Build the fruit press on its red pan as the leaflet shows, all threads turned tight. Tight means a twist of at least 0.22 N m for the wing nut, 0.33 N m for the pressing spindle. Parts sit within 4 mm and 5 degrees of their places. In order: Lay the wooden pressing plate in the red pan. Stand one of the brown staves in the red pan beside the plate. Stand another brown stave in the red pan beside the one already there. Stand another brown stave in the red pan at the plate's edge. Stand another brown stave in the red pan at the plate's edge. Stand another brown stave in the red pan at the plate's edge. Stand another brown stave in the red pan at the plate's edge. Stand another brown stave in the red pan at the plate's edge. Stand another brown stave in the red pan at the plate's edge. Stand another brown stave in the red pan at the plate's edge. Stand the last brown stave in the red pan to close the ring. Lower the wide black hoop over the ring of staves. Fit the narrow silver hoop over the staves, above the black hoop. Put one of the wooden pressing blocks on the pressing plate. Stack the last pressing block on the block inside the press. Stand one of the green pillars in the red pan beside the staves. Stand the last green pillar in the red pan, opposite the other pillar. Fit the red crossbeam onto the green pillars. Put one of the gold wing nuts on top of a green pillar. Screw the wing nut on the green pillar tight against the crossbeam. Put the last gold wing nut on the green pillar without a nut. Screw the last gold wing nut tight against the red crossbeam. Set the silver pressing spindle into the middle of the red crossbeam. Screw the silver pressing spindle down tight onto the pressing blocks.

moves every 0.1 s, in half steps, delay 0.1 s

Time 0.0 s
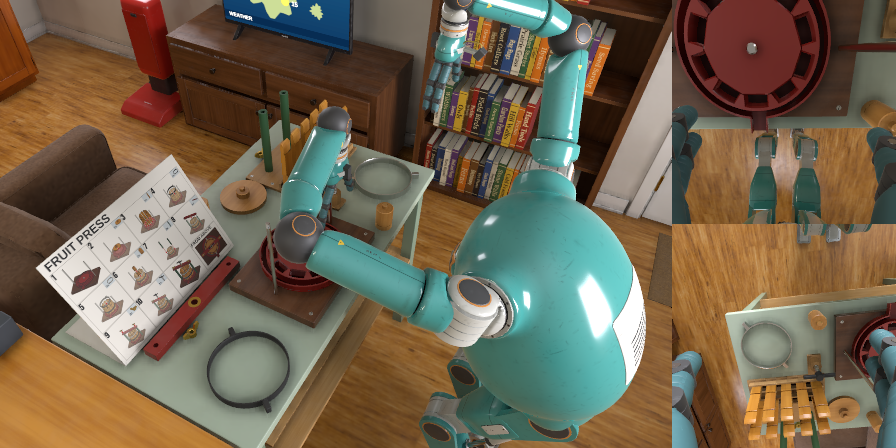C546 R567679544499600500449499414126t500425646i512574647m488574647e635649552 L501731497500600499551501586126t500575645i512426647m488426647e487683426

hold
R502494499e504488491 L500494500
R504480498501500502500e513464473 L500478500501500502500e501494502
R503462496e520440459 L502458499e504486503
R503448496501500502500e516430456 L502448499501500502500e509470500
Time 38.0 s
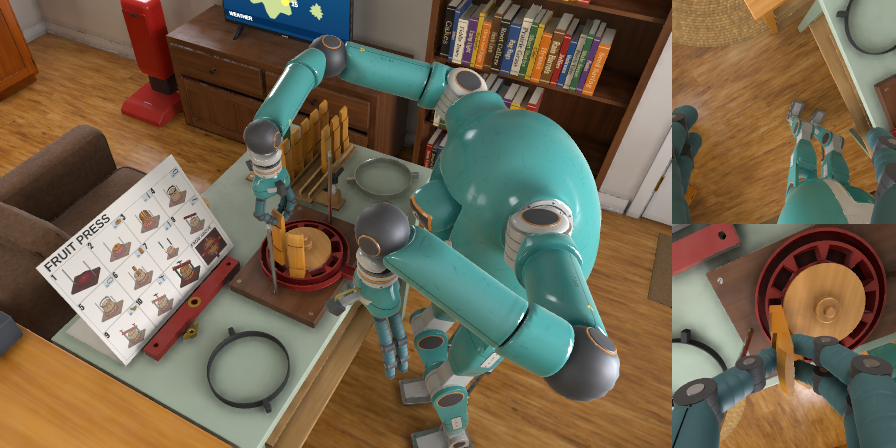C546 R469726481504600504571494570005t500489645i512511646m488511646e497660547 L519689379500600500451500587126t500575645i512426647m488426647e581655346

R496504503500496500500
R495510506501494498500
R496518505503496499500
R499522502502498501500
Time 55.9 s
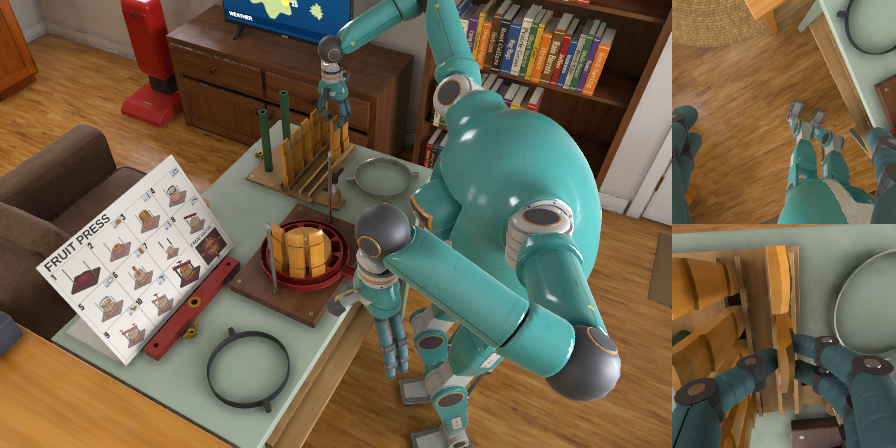C546 R500744601504600498589495455005t500489645i512512646m488511646e565653613 L519689379500600501451500587126t500575645i512426647m488426647e582655346

R500456496500494500500
R493450479498472499500i500481491
R487458458497450501500
R481472439498434504500
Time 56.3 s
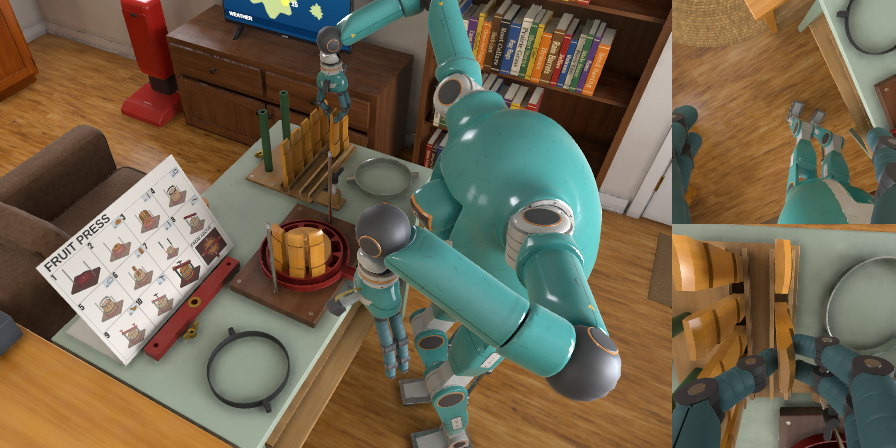C546 R499736598505600497594495468005t500490645i512512646m488511646e566651613 L519689379500600500451500587126t500575645i512426647m488426647e582655346

R475484428498428504500
R473490424496426503500
R473490422496424503500
R473492422498426504500
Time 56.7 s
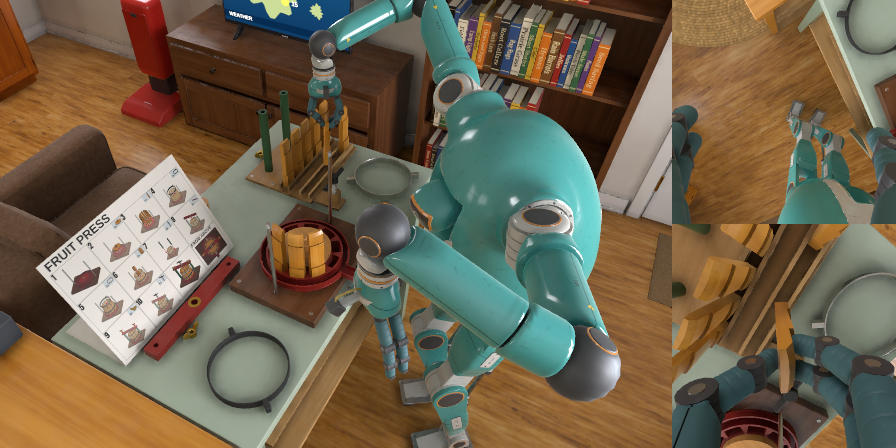C546 R494732582503600498598497522005t500490645i512512646m488511646e560655614 L519689379500600500451500587126t500575645i512426647m488426647e582655346

R473492422498428504500
R473492422498426504500
R475492423498426504500e438534485
R475492423498426504500e434530476
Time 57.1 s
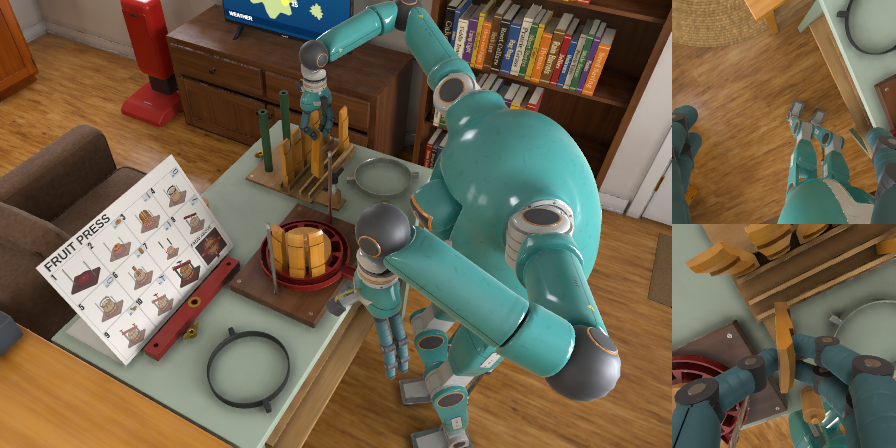C546 R488730565502600498571500571005t500490645i512512646m488511646e548664613 L519689379500600500451500587126t500575645i512426647m488426647e582655346

R473492422500426504500
R473490422500426504500
R475496423501426503500
R473492424501426503500
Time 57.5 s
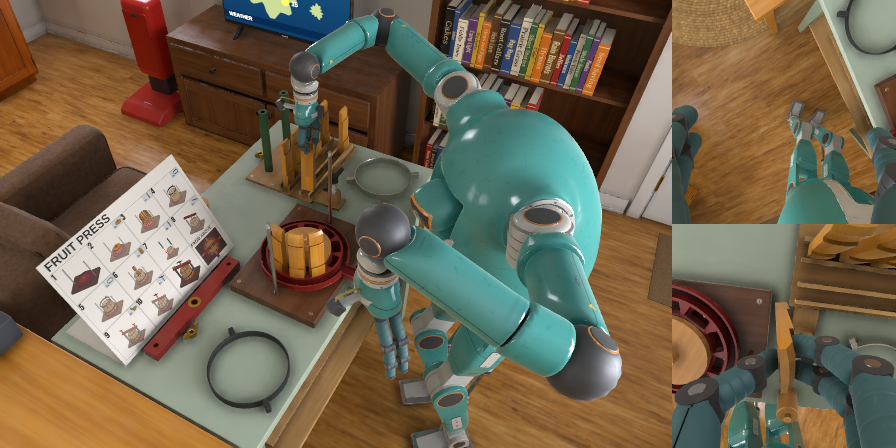C546 R482728548500600499521501598005t500490645i512512646m488511646e533671607 L519689379500600500451500587126t500575645i512426647m488426647e582655346

R474490425501426503500
R473490422500426504500
R473492422500426504500
R473492422501424503500
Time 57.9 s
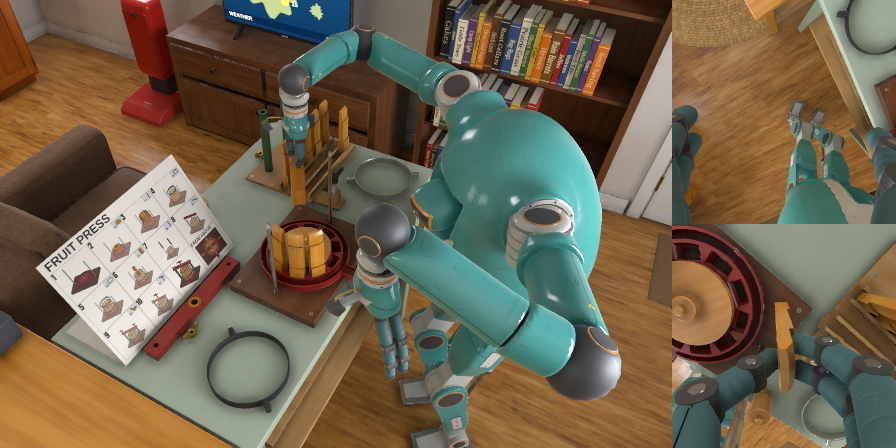C546 R477726531498600499466500594005t500490645i512512646m488511646e519677596 L519689379500600500451500587126t500575645i512426647m488426647e582655346

R473492422501426503500
R473492422501426503500
R474492425503426504500e457498434
R473492422502424505500
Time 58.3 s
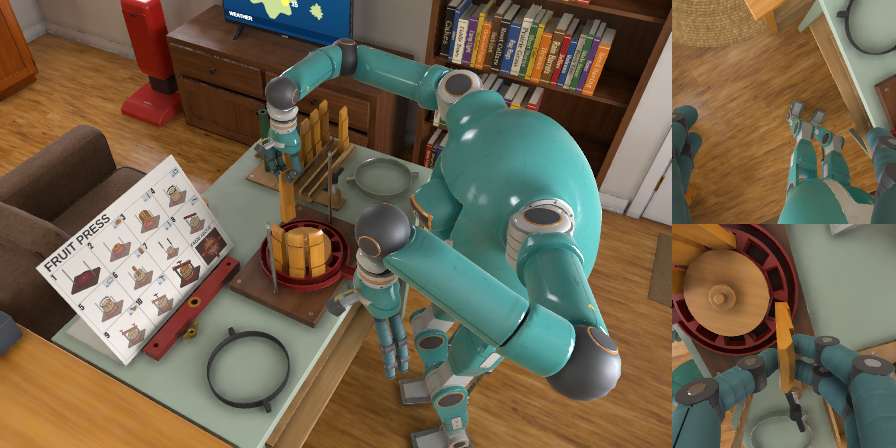C546 R471725514497600499421498561005t500490645i512512646m488511646e507680582 L519689379500600500451500587126t500575645i512426647m488426647e582655346

R473492422503426504500
R474492425503426504500
R475498428503430504500
R483510449501446503500
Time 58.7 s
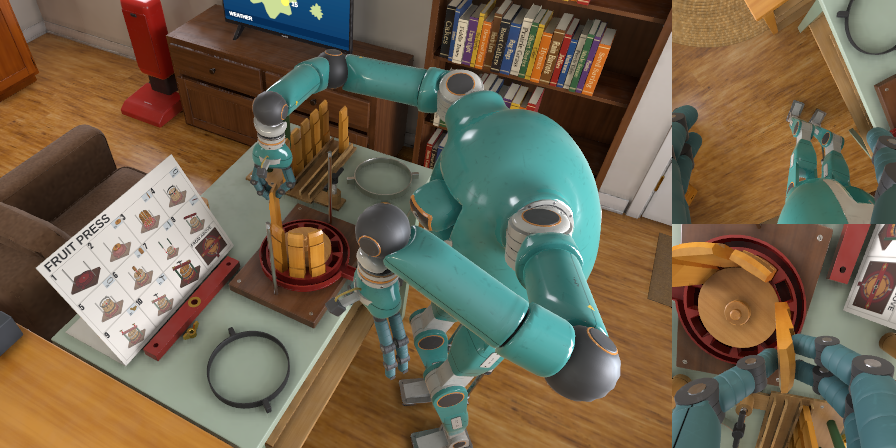C546 R465723497496600500401496509005t500490645i512512646m488511646e499680566 L519689379500600500451500587126t500575645i512426647m488426647e582655346

R491520473501462503500t500525486i500480490
R497516492499480502500
R499506497
R500500500500500500500
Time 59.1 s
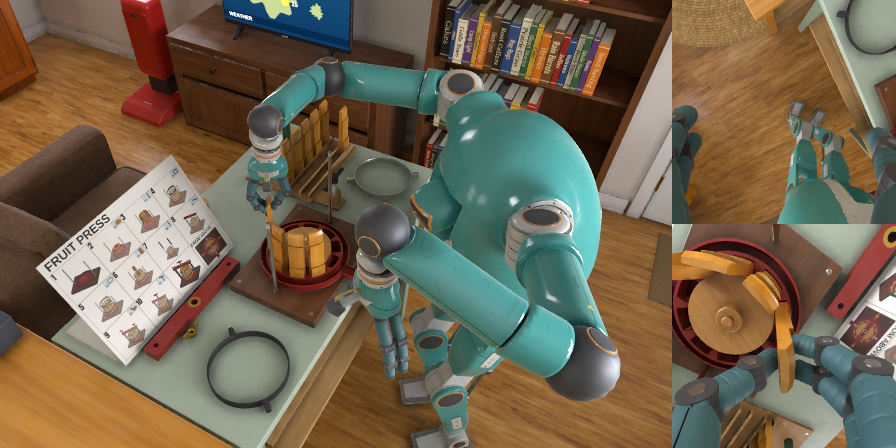C546 R463726491494600499401494485005t500490645i512512646m488511646e497681560 L519689379500600500451500587126t500575645i512426647m488426647e582655346

hold
hold
R503504504501496503500
R504510506502492505500
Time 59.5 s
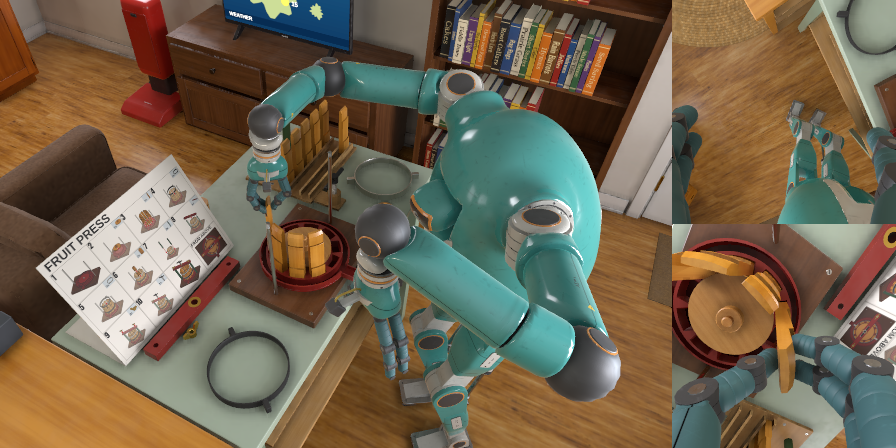C546 R463726491494600499401494485005t500490645i512512646m488511646e497681560 L519689379500600501451500587126t500575645i512426647m488426647e582655346

R502518505
R500522500
R500524500
R500524500
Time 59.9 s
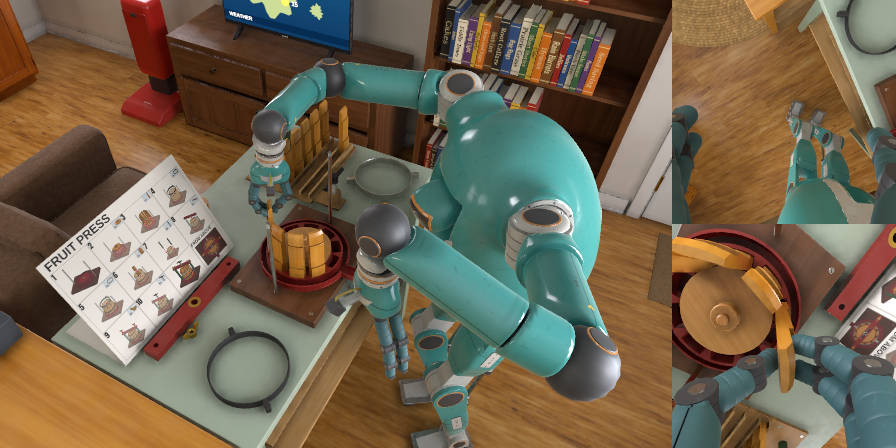C546 R464730492492600500402492482005t500490645i512512646m488511646e498683561 L519689379500600501451500587126t500575645i512426647m488426647e582655346

R500524500
R501524498
R500524500
R500524500
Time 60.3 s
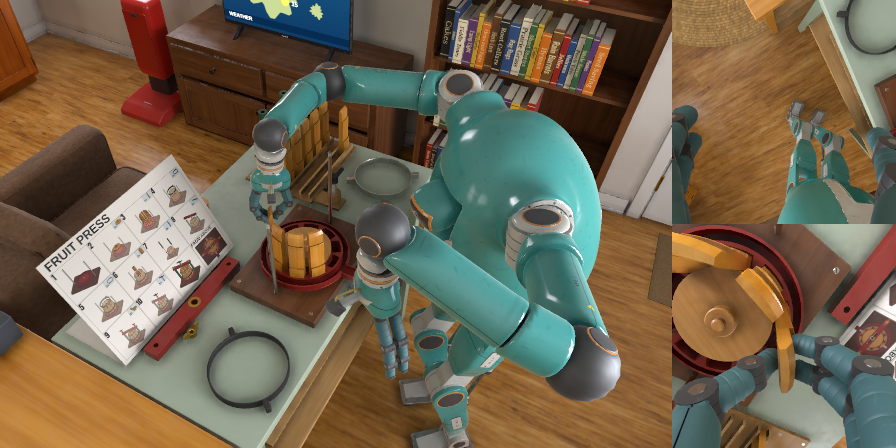C546 R464736492492600500402492482005t500490645i512512646m488511646e498685561 L519689379500600501451500587126t500575645i512426647m488426647e582655346

R500514500
R500504500
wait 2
R500502500t500513494i500489495m500489495
Rt500499500i500499500m500499500
Rt500499500i500501500m500501500
Rt500498500i500503500m500503500
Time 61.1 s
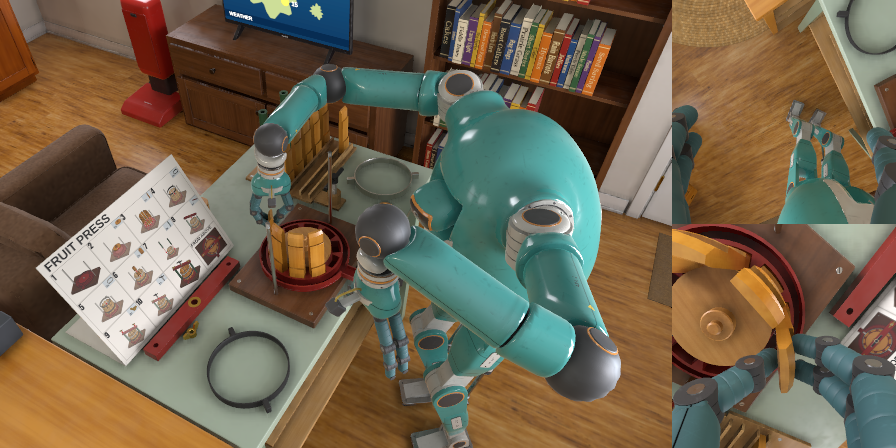C546 R464738492492600500402492482006t500489645i512513646m488512646e498687561 L519689379500600501451500587126t500575645i512426647m488426647e582655346

Rt500497500i500504500m500504500
R500502500t500493500i500507500m500507500
Rt500493500i500505500
R500494500
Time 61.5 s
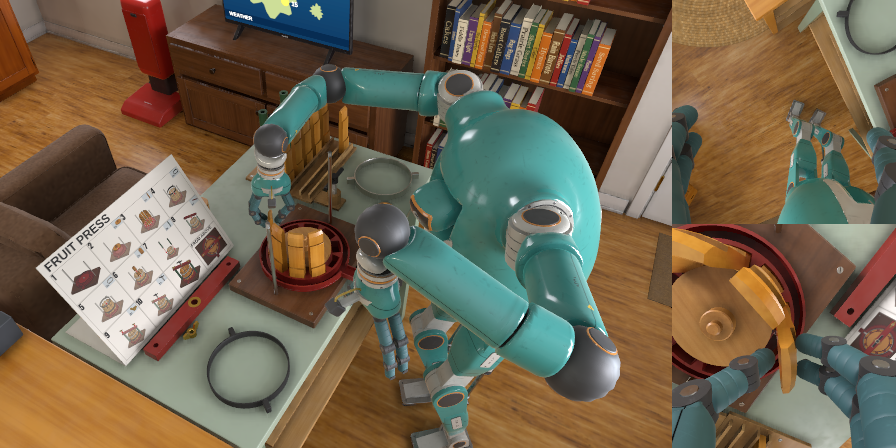C546 R464739492492600500402492482018t500483645i512518646m488517646e498687561 L519689379500600501451500587126t500575645i512426647m488426647e582655346

R500474500t500493500i500506500m500506500
R502454505
R508448524501504498500t500495500m500504500
R518456549501508498500
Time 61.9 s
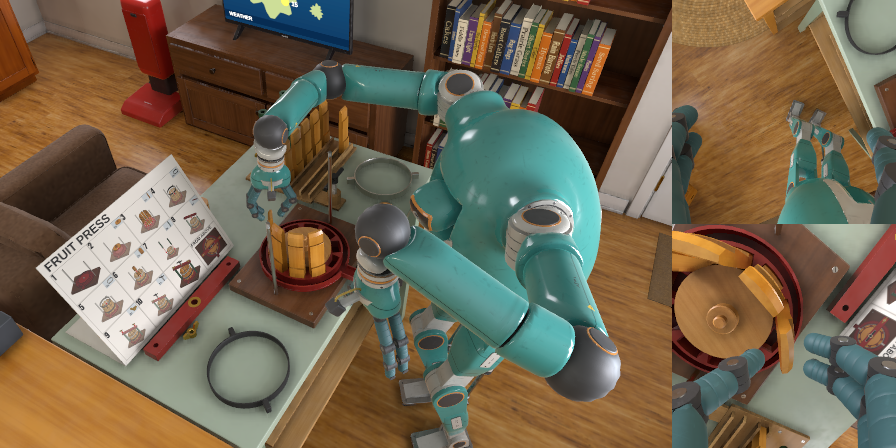C546 R464732493492600500402492482031t500475645i512524646m488523647e498684562 L519689379500600501451500587126t500575645i512426647m488426647e582655346

R528474578500514500500
R537494603500516500500
R541502611500518500500
R541502611499518497500
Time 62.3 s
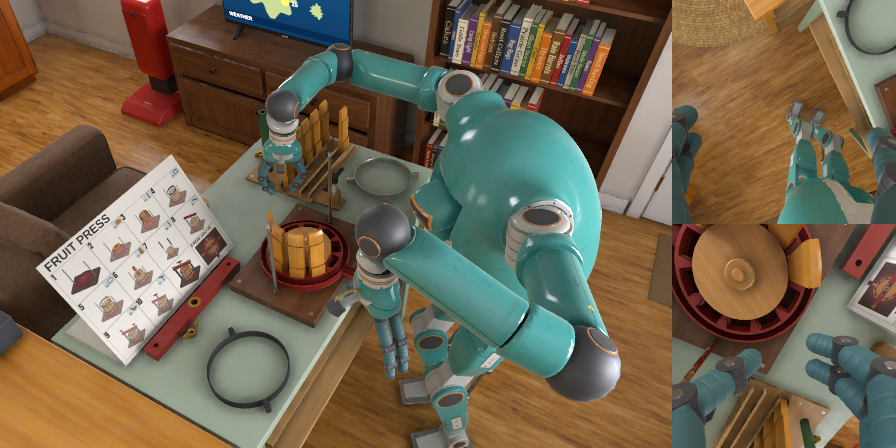C546 R469727509492600500401492491034t500474645i512525646m488525647e504681577 L519689379500600501451500587126t500575645i512426647m488426647e582655346

R541502611499518497500
R542504610501518498500
R542504610501518498500
R539502611501516498500
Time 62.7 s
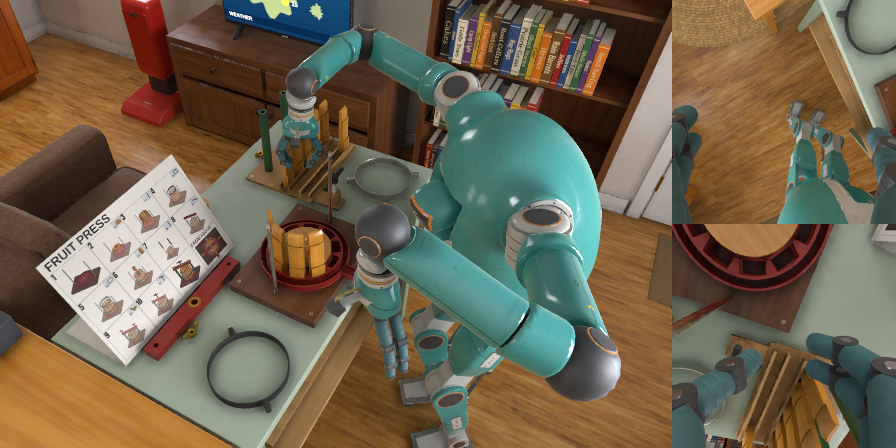C546 R480728536493600501400493506034t500474645i512525646m488525647e520677598 L519689379500600501451499587126t500575645i512426647m488426647e582655346

R540502613501516498500
R541504611501518498500
R540502609500518500500
R538502608500518500500
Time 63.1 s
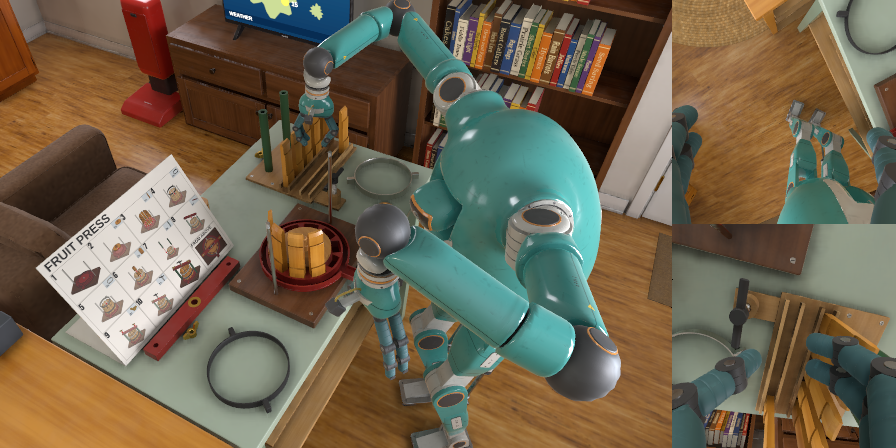C546 R488729558494600502402494518034t500474645i512525646m488525647e543667611 L519689379500600501451500587126t500575645i512426647m488426647e582655346

R539502611500518500500
R540502613500518500500
R539502611501518498500e577448489
R539502611501518498500
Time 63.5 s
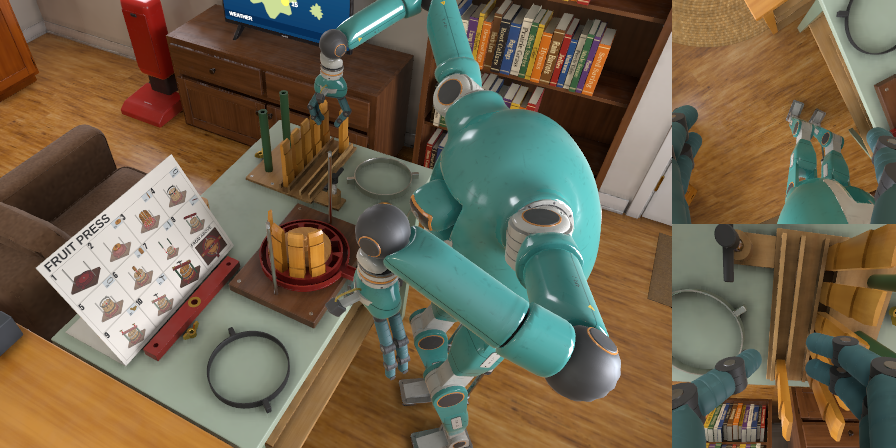C546 R498730585494600502406494532034t500474645i512525646m488525647e565651613 L519689379500600501451500587126t500575645i512426647m488426647e582655346

R539504611500516500500
R538508605500516500500
R527514580500514500500
R519518552500510500500
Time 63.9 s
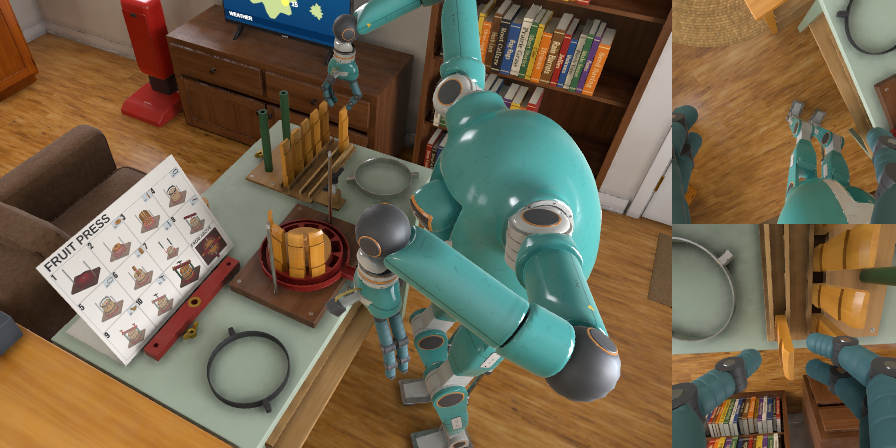C546 R506731609495600502410495544034t500474645i512525646m488525647e577643610 L519689379500600501451500587126t500575645i512426647m488426647e582655346

R510512525
R501504507
hold
hold
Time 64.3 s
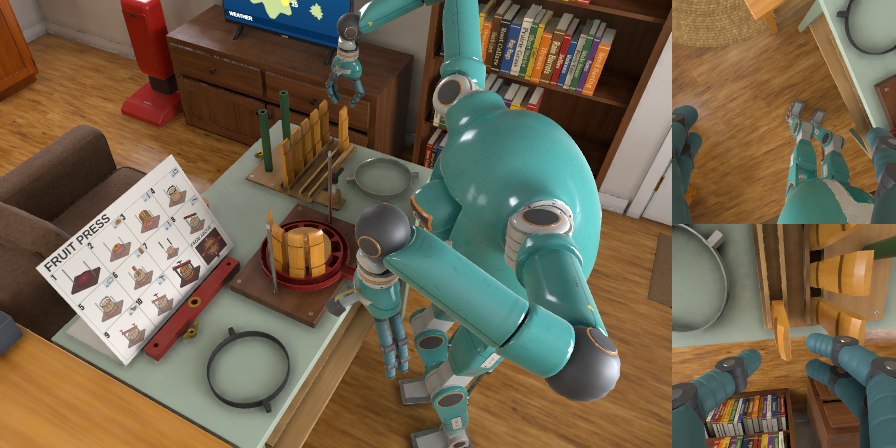C546 R507733613495600502412495547034t500474645i512525646m488525647e579643609 L519689379500600501451500587126t500575645i512426647m488426647e582655346

R500514500501498498500t500504500i500496500m500495500
R498528499500496500500
R498534499t500504500i500496500m500495500
R500536500t500504500i500496500m500495500
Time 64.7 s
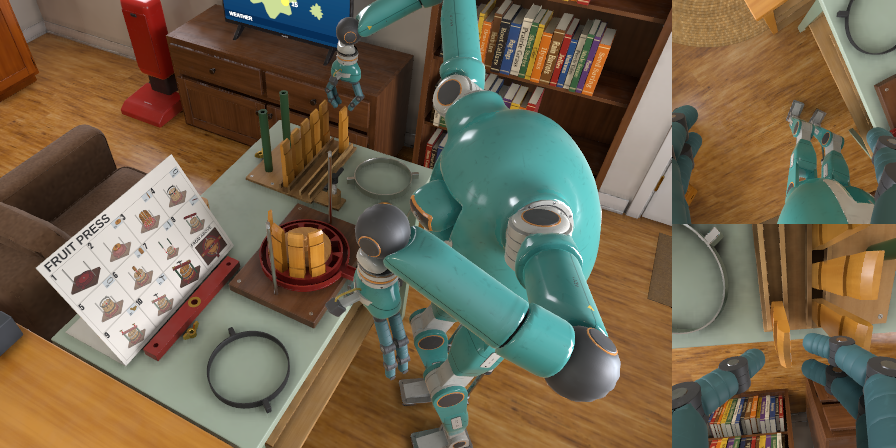C546 R507737613495600502411495545027t500477645i512522646m488521647e577644610 L519689379500600501451500587126t500575645i512426647m488426647e582655346

R501536498t500504500i500496500m500495500
R500532500t500504500i500496500m500495500
R500518500t500504500i500496500m500495500
Rt500504500i500496500m500495500
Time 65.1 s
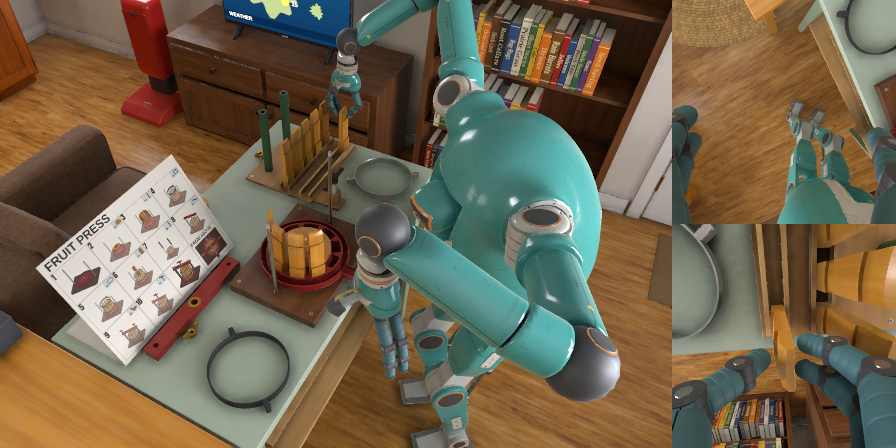C546 R507744613495600502411495545017t500482645i512518646m488515647e574646611 L519689379500600501451500587126t500575645i512426647m488426647e582655346

R500500500t500504500i500496500m500495500
Rt500504500i500496500m500495500
Rt500504501i500496501m500497500
Rt500499500i500496500m500500499
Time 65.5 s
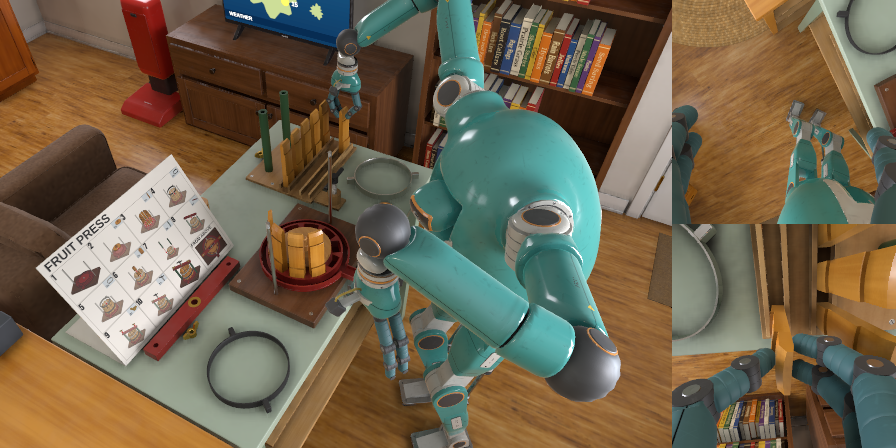C546 R507744613495600502411495545009t500485645i512514646m488511647e574646611 L519689379500600501451500587126t500575645i512426647m488426647e582655346

Rt500509496i500493497m500491496
Rt500520490i500486493m500483492
Rt500528484i500481490m500478489
Rt500526485
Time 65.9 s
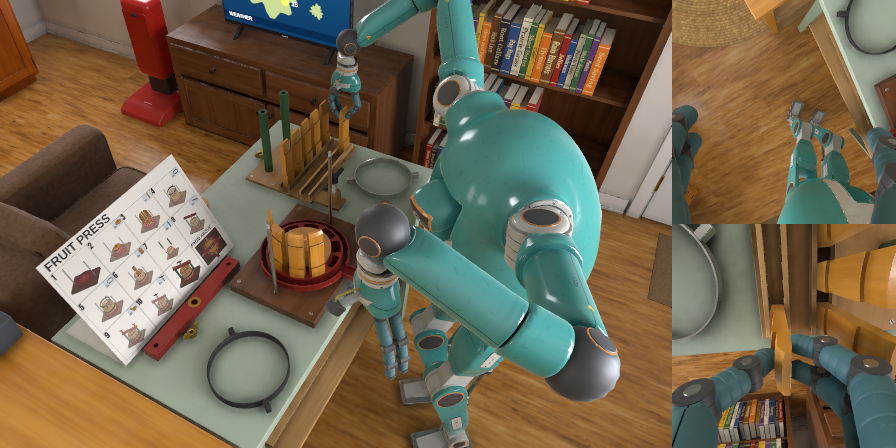C546 R507745613495600502411495545006t500487645i512511646m488510646e574646611 L519689379500600501451500587126t500575645i512426647m488426647e581655346

Rt500526485m500478489
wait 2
R500476500
R498452495
R488446465
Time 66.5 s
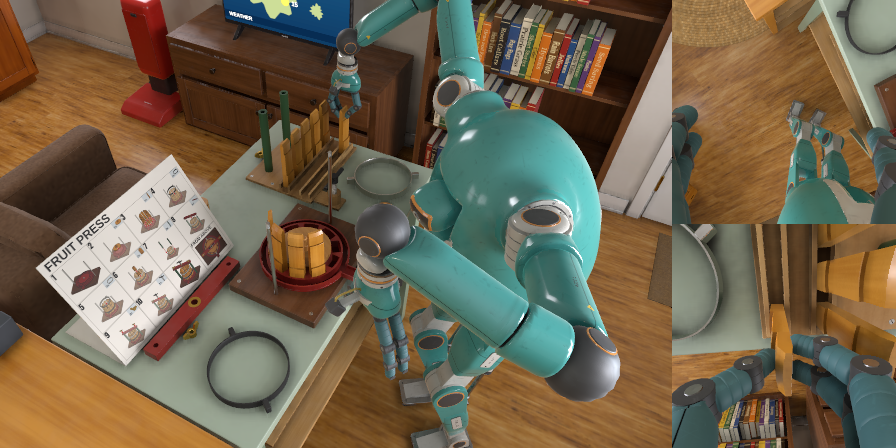C546 R507743613495600502411495545005t500488644i512511646m488510646e575645610 L519689379500600500451500587126t500575645i512426647m488426647e581655346

R473452433
R460466409501500498500
R454480395
R453486388
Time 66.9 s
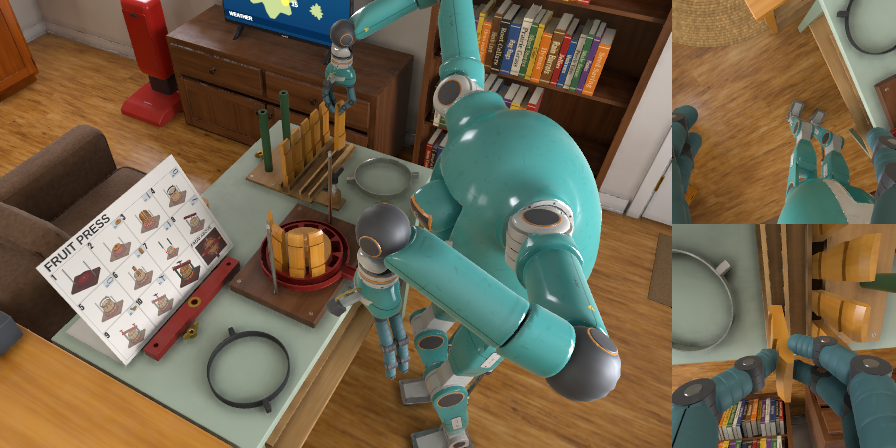C546 R502732601495600503411495545005t500488644i512511646m488510646e573645610 L519689379500600500451500587126t500575645i512426647m488426647e582655346

R452484389
R453484390
R452486389
R452486389e392570485
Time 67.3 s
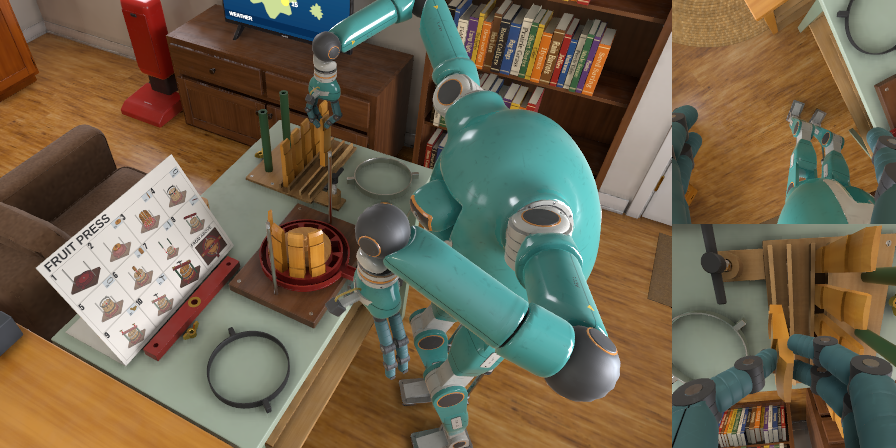C546 R491729576495600503411495545005t500488644i512511646m488510646e557657614 L519689379500600500451500587126t500575645i512426647m488426647e581655346

R452484389e388558465
R451482387
R454486389
R460486387
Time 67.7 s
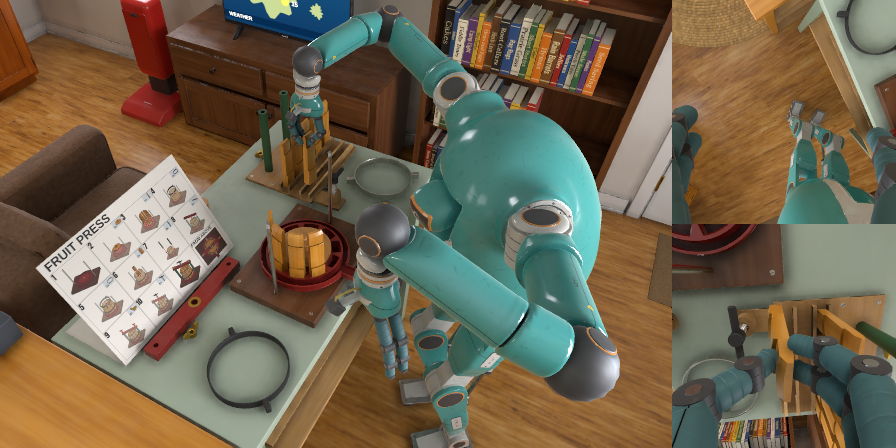C546 R482726554495600503411495545005t500488644i512511646m488510646e532672607 L519689379500600500451500587126t500575645i512426647m488426647e581655346

R470486385
R493484383498500499500
R517484384
R543486390e453480432
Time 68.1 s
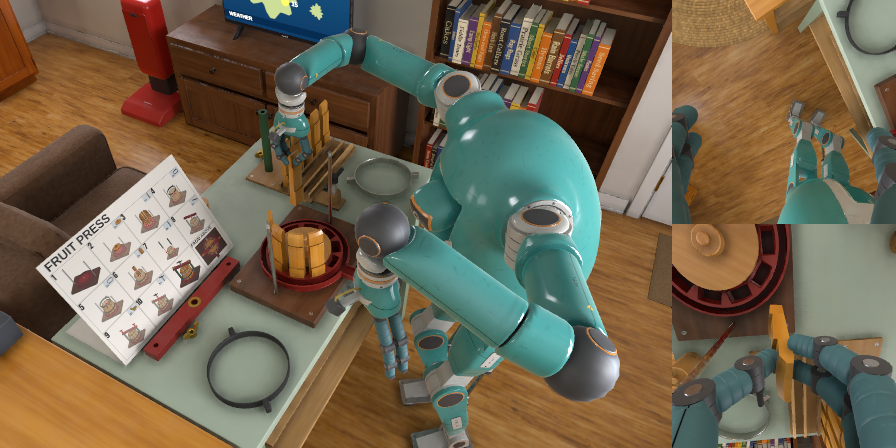C546 R475722526496600503411495545004t500488644i512511646m488510646e512678590 L519689379500600500451500587126t500575645i512426647m488426647e581655346

R561488398e464468438
R570486403e465480431
R573488402t500524487i500481491e464492422
R571502406500502500500e465498416
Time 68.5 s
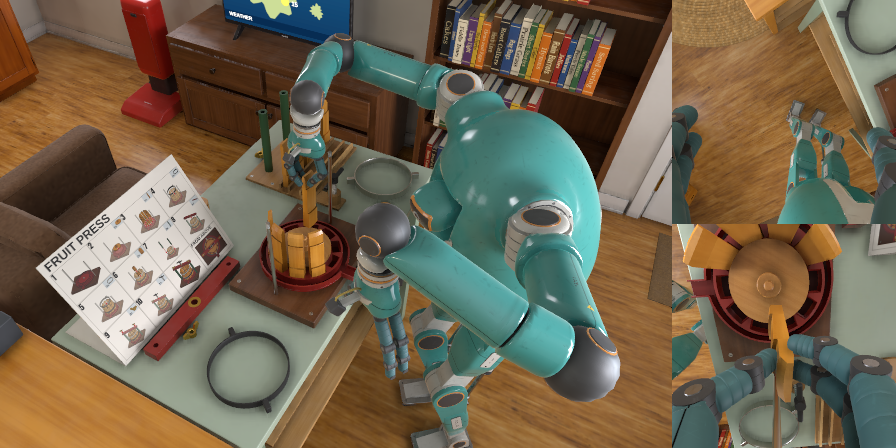C546 R487719503495600503411494545004t500488644i512511646m488510646e503674574 L519689379500600500451500587126t500575645i512426647m488426647e581655346

R565514414
R542536447
R514544480
R501534498t500522488i500483491m500479490
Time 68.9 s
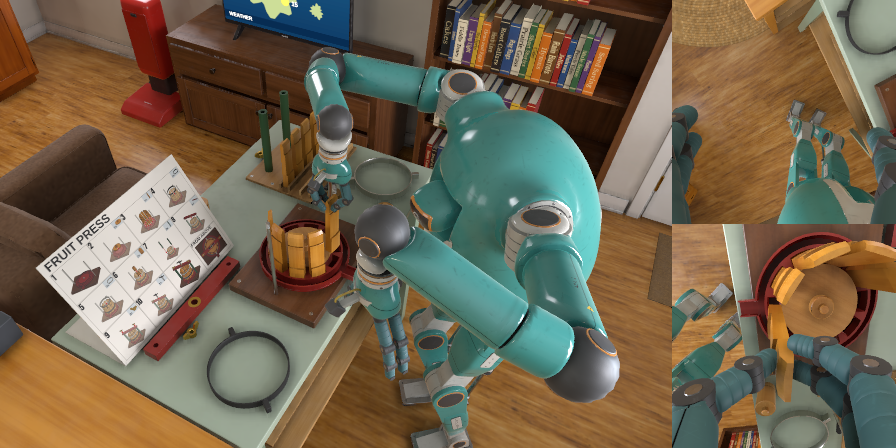C546 R500722485495600503411494546005t500488644i512511646m488510646e497675558 L519689378500600501451500587126t500575645i512426647m488426647e581655346

R499512502498500499500t500517492i500487494m500484493
hold
hold
R497502496503492499500
